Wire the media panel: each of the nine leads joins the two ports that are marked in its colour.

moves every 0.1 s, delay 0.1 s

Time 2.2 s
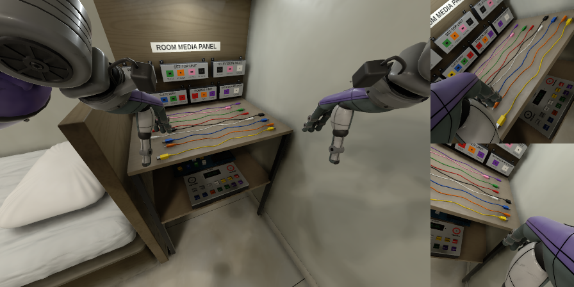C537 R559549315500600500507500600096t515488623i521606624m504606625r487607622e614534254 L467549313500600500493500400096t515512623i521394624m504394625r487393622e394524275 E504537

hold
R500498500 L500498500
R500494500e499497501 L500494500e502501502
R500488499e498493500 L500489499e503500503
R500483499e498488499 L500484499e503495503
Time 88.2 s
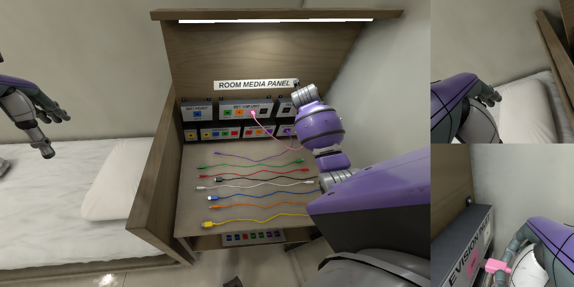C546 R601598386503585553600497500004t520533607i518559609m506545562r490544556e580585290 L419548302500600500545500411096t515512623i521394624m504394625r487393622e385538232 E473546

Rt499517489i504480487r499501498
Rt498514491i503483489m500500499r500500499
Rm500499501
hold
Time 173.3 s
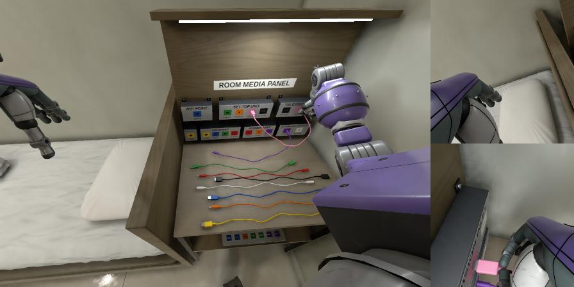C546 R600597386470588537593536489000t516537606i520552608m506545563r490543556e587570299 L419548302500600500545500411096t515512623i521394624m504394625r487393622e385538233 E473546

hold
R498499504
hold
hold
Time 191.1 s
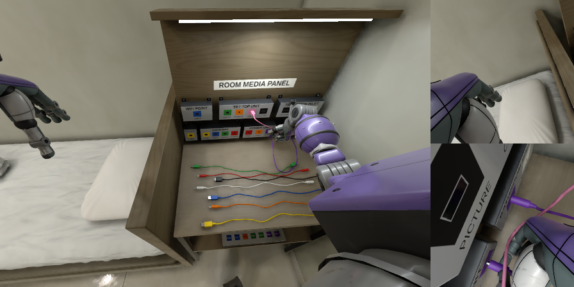C546 R570630388430564532570571510000t515536606i518555609m506545562r489544556e579582295 L419548302500600500545500411096t515512623i521394624m504394625r487393622e385538233 E473546

R499500501t502499499i500503497m500498510r501497507
R499500500t502495501i499508499r500500507
Rt501494501i499508500r500499506
Rt501494501i499507500m500500502r500499504
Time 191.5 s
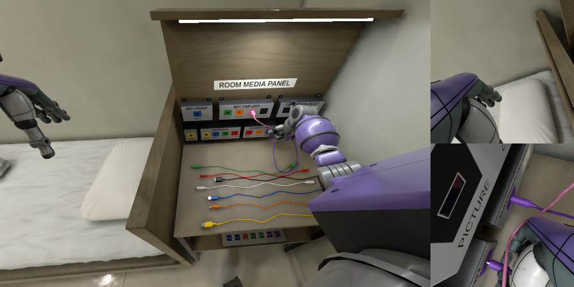C546 R570630388430564533570571511002t517535606i518559607m507543571r490541562e580583294 L419548302500600500545500411096t515512623i521394624m504394625r487393622e385538233 E473546

Rt500498500i500502500m500500502
hold
Rt500501499
Rt500505498i500496498m500501499r500500499
R500500499t501509497i501492497m500500497r500500497
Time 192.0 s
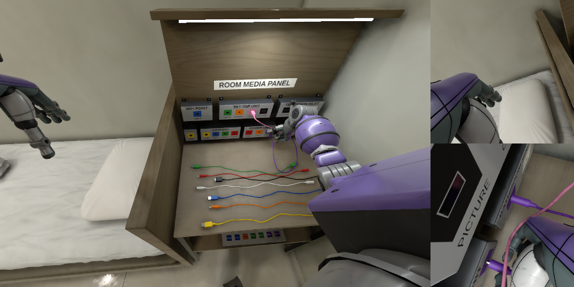C546 R570630388430564532570571511009t518530606i518564608m507543574r490540566e580583293 L419548302500600500545500411096t515512623i521394624m504394625r487393622e385538233 E473546

R500501493i501493497
R499501486t500497502i500502502m500500502r500500501
R499502485t499494502i499505502m500500502
R499501489m500500502
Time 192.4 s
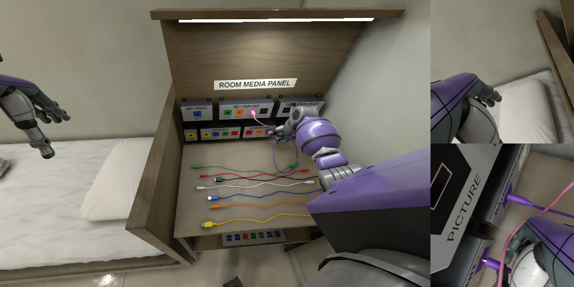C546 R570630385430564532570570511000t518536605i518559606m507543572r490540564e581584291 L419548302500600500545500411096t515512623i521394624m504394625r487393622e385538232 E473546

hold
Rt500499500i500500501
R500500500t500501500i500499500
hold
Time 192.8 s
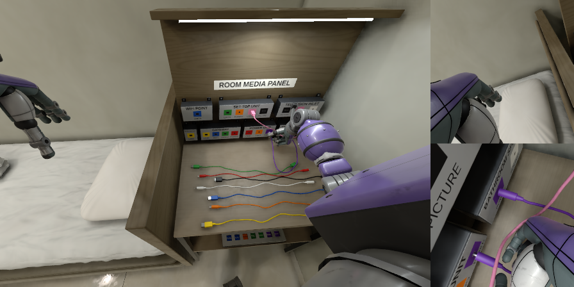C546 R570630382430564532570571511008t517531607i518563608m507543574r490540566e582586288 L419548302500600500545500411096t515512623i521394624m504394625r487393622e385538233 E473546

Rt500503500i500497500
Rt500505500i501495500
Ri501495500
Ri501494500
Ri500495500
Rt500501500i500495500
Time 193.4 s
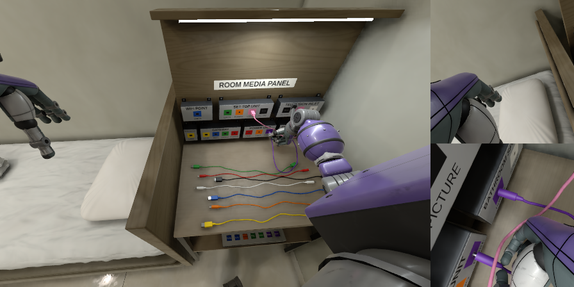C546 R570630382430564532570571511000t518535607i519558608m507543574r490540566e582586288 L419548302500600500545500411096t515512623i521394624m504394625r487393622e385538233 E473546

Rt500502499i501494499
Rt500503500i501495499
Rt500504500i500500499
Rt500505499
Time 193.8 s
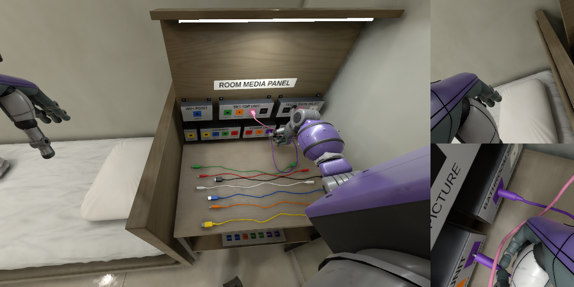C546 R570630382430564532570571511000t517536607i519553609m507543574r490540566e582586288 L419548302500600500545500411096t515512623i521394624m504394625r487393622e385538233 E473546

Rt500505499
Rt500505499
Rt500505499
Rt502512492i502488493m500500499r500500499
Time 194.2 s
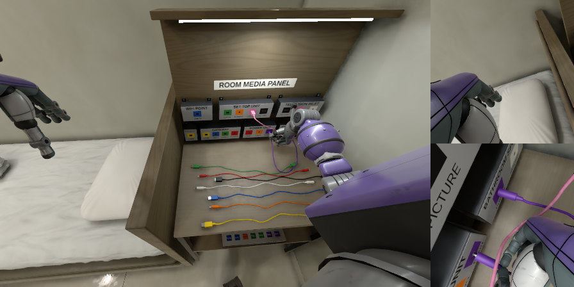C546 R570630382430564532570571511000t517540607i519556608m507543574r490540566e582586288 L419548302500600500545500411096t515512623i521394624m504394625r487393622e385538233 E473546

Rt503514490i503485491m500500497r500500497
Rt502511493i502488493
R501497502t501511493i500488493m500500497r500500497
R501497503i502488493m500500498r500501498
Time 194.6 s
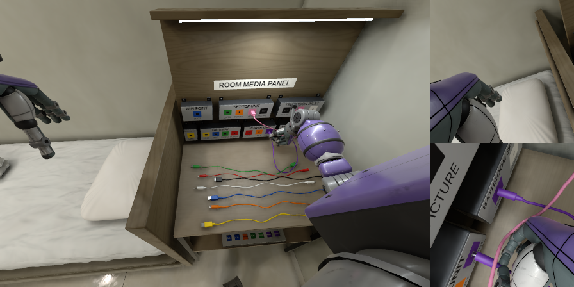C546 R570630382430564532570571511000t517541606i519554608m507543571r490540563e582586288 L419548302500600500545500411096t515512623i521394624m504394625r487393622e385538233 E473546

R501496504t503512492i503487492m500501498r500501498
R500496506t503513491
R500497507i503486491m500500499
Rt503514491m500500499r500500499
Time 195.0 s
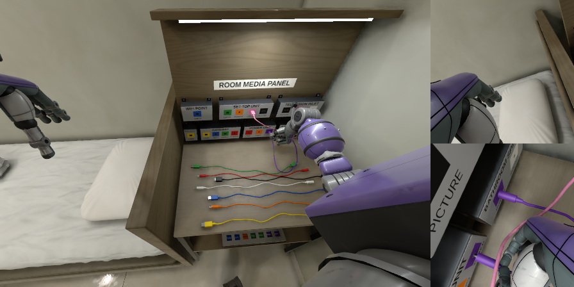C546 R570629383430564532570571511000t516541606i519554608m507544569r490541561e582585289 L419548302500600500545500411096t515512623i521394624m504394625r487393622e385538233 E473546

Rt503515490i503485490
hold
Rt504516489i504484489
R499498506
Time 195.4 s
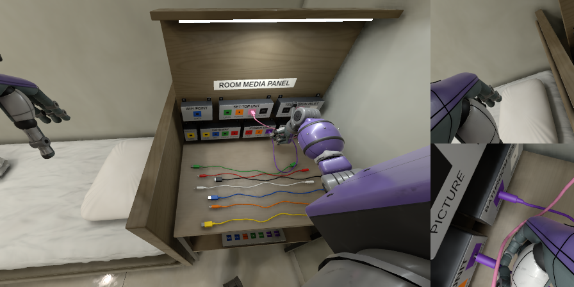C546 R570629383430564532570571511000t516541606i519554608m507544568r490541560e582585289 L419548302500600500545500411096t515512623i521394624m504394625r487393622e385538233 E473546

hold
R498497507t504517488i504483488m500500499r500501499
R498497509
R498497510t504518487i504482487
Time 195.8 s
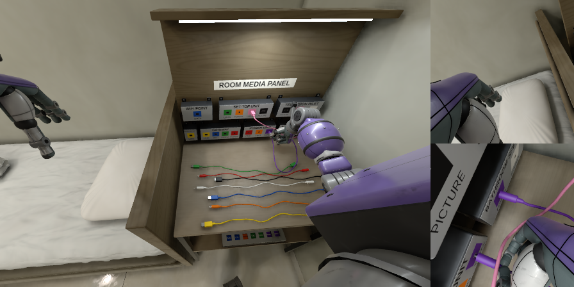C546 R570629383430564532570571511000t516541606i519554608m507544568r490541560e582585290 L419548302500600500545500411096t515512623i521394624m504394625r487393622e385538233 E473546

R498497511
R498498510t504519486i504481486m500500499
hold
Rt505520486i505480486r500500499
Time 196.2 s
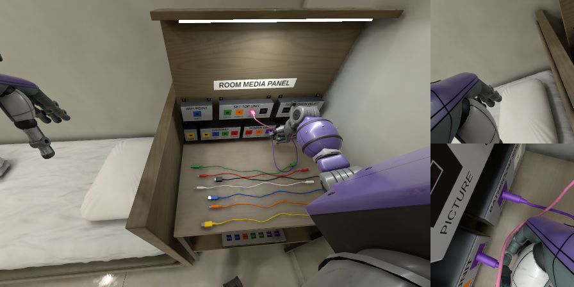C546 R570629385430564532570571510000t516541606i519554608m507544567r490542559e581584291 L419548302500600500545500411096t515512623i521394624m504394625r487393622e385538233 E473546

hold
Rt505521485i505479485m500500499
hold
R499498505t503514490i503486490m500500501r500500501
R500499502t502500498i500500497m500498504r500499505
R500500501t501488500i499510500m499500508r500499506
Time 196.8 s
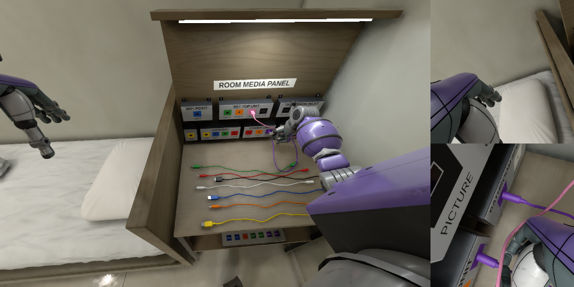C546 R570629385430564532570571511000t516541606i519554608m507544566r490542558e581585291 L419548302500600500545500411096t515512623i521394624m504394625r487393622e385538233 E473546

R500500500t501486501i498512500r500499506
Rt501486502i498512501
Rt500494501i499505501m500500502
R503498500t500499500i500500501
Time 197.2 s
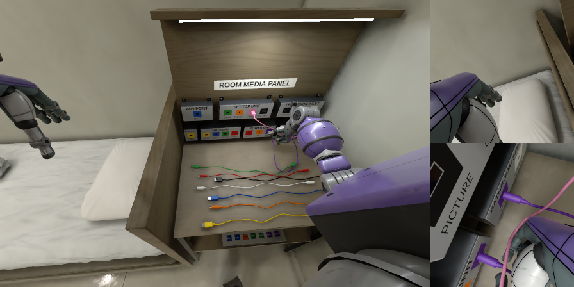C546 R570629384430564532570571511012t517528606i517566607m506544573r490541565e582585289 L419548302500600500545500411096t515512623i521394624m504394625r487393622e385538233 E473546

R506495500i500498500
R507493501t500501500
R507494502t500501500
hold
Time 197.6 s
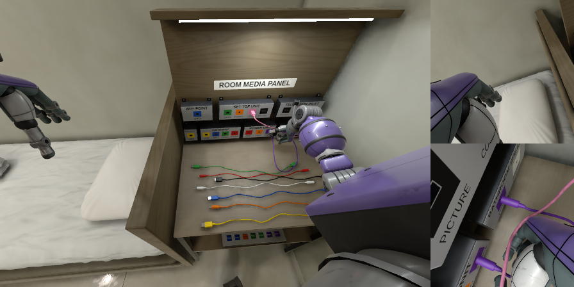C546 R572627384430564532570571511013t517527606i517566608m506543574r490541566e582584290 L419548302500600500545500411096t515512623i521394624m504394625r487393622e385538233 E473546

R502499501
hold
hold
hold
R502498494500501500500
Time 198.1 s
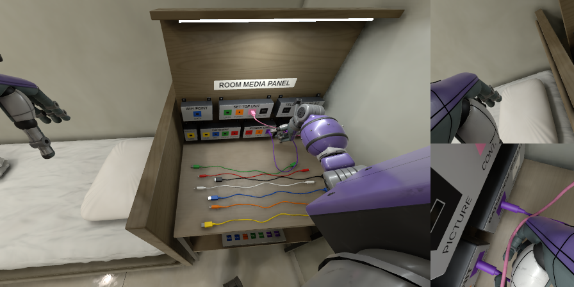C546 R573626385430564532570571511012t517528606i517566608m506543574r490541566e583583290 L419548302500600500545500411096t515512623i521394624m504394625r487393622e385538233 E473546

R505496487500502500500
R505497477500505500500e514508475
R504498469500508500500
R504498464
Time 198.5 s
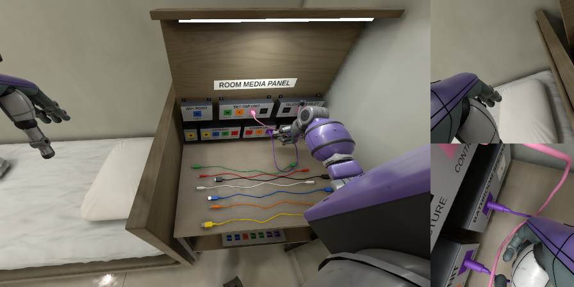C546 R575625378432564536571570508012t517528606i517566608m506543574r490541566e586585285 L419548302500600500545500411096t515512623i521394624m504394625r487393622e385538232 E473546

R503498463500502501500
R503498463
R502498464
R502498468
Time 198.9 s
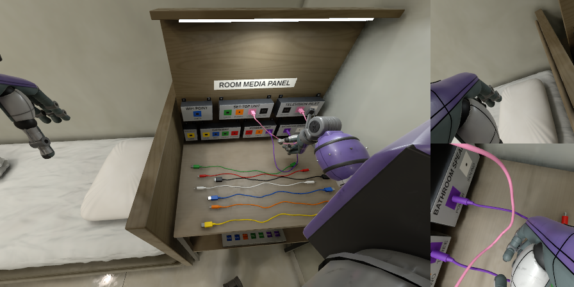C546 R576624363433564539571571505012t517528606i517566608m506543574r490541566e591590270 L419548302500600500545500411096t515512623i521394624m504394625r487393622e385538233 E473546

R502499472
R501500478
R501499484
R501500491
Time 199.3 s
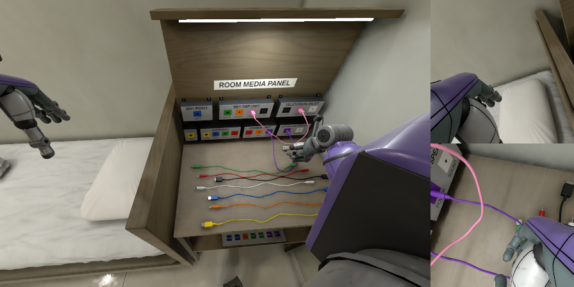C546 R577624351433564539570571505012t517528606i517566608m506543574r490541566e592592257 L419548302500600500545500411096t515512623i521394624m504394625r487393622e385538233 E473546

hold
hold
hold
R489500499502497499500t500498500i500502500
R476501497503493497500
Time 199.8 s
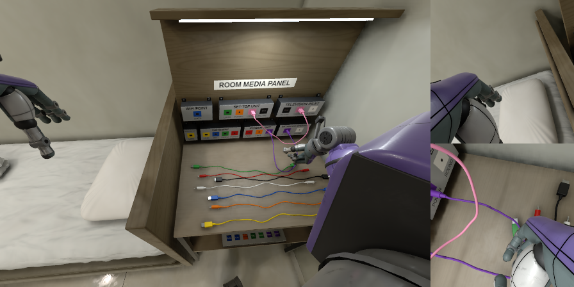C546 R577624351433564538570571505012t517528606i517566608m506543574r490541566e592592257 L419548302500600500545500411096t515512623i521394624m504394625r487393622e385538233 E473546

R463504496505489495500
R455505495507486495500
R452506495509484494500
R454507495510483494500e495504494
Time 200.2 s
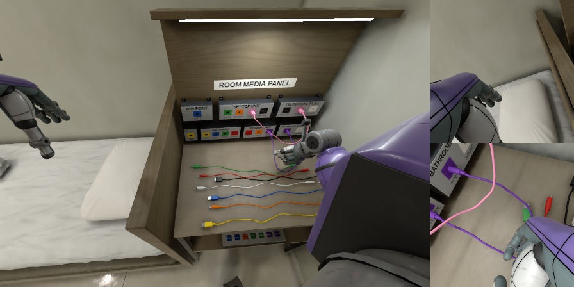C546 R561625349431565532573565523015t517526606i517568608m506543574r490541566e589595254 L419548302500600500545500411096t515512623i521394624m504394625r487393622e385538233 E473546

R460508496509483494500
R464509497509482494500
R466509498510482494500
R468509499510483494500
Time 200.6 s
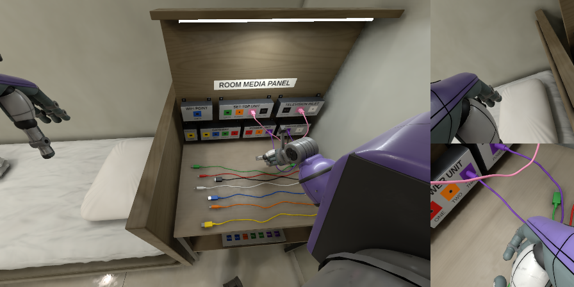C546 R546629347431568525570555546015t517526606i517568608m506543574r490541566e588596253 L419548302500600500545500411096t515512623i521394624m504394625r487393622e385538233 E473546

R469508499509483494500
R469508500509483494500
R471507500509483494500
R470507499510483493500
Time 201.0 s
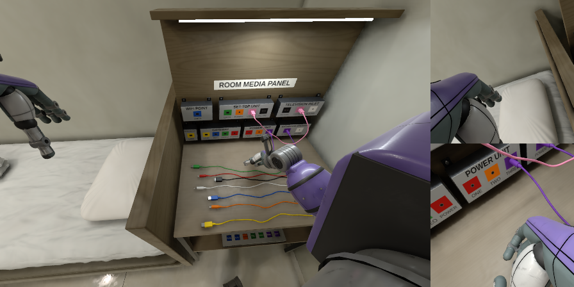C546 R534632347432571518560541568015t517526606i517568608m506543574r490541566e586597254 L419548302500600500545500411096t515512623i521394624m504394625r487393622e385538233 E473546

R470505500510483493500
R469504500510483494500
R468503500509483494500e497499512
R467503500509483494500e495500514
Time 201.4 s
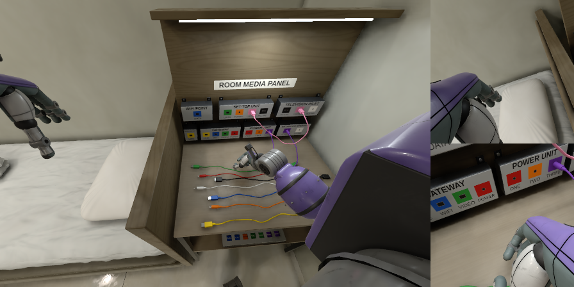C546 R521635346435576511544525586015t517526606i517568608m506543574r490541566e584598257 L419548302500600500545500411096t515512623i521394624m504394625r487393622e385538233 E473546

R464503500510483494500e491502514
R461504499510484494500e487505514
R455503499510483494500e481506516
R454505499509484494500e477507517
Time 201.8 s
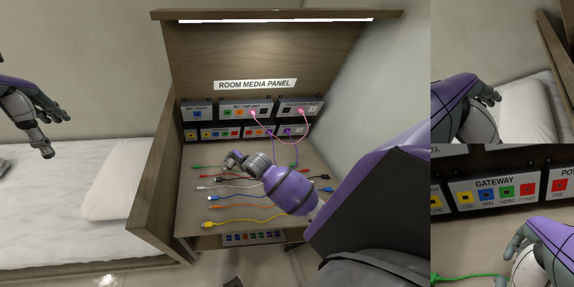C546 R506636346440580507524509597015t517526606i517568608m506543574r490541566e581599263 L419548302500600500545500411096t515512623i521394624m504394625r487393622e385538233 E473546

R455506500508485494500
R460509500507488495500
R471510500504492497500
R482511499502497499500
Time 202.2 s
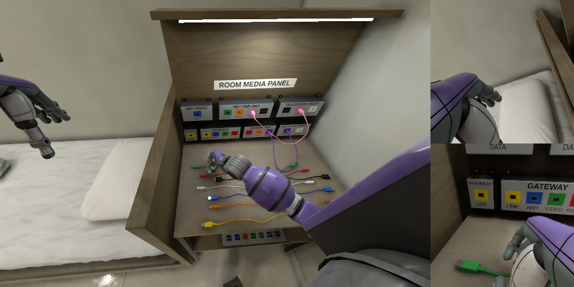C546 R487640346447584505502496600015t517526606i517568608m506543574r490541566e569602270 L419548302500600500545500411096t515512623i521394624m504394625r487393622e385538233 E473546

R492507500501499500500
hold
hold
hold
